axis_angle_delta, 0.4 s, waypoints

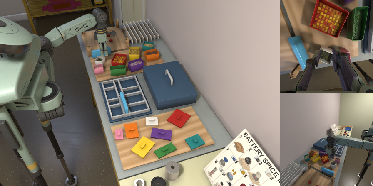R 438 545 115, 1 -1 -100, 6 -100 1, 33. Base. Camera 602 -815 1082, 3 71 -70, 100 -5 -1

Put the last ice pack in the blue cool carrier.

position: -3.1 10.2 -1.2; rotation: 0.03 0.00 1.00 14.7
